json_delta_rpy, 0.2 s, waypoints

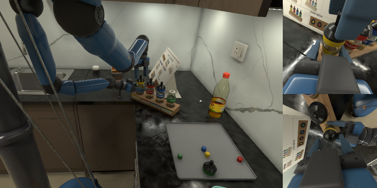R 614 91 173, 1 0 -100, -100 9 -1, 63. L 614 94 81, 90 -27 -34, -29 -96 0, 64. Base. Camera -138 -650 616, 63 61 -48, 71 -70 5

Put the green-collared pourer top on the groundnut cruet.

{"right": {"position": {"x": -6.9, "y": -21.8, "z": 35.6}, "rotation": {"roll": 1.1, "pitch": -2.2, "yaw": 5.0}}, "left": {"position": {"x": 0.1, "y": -0.2, "z": -0.1}}}
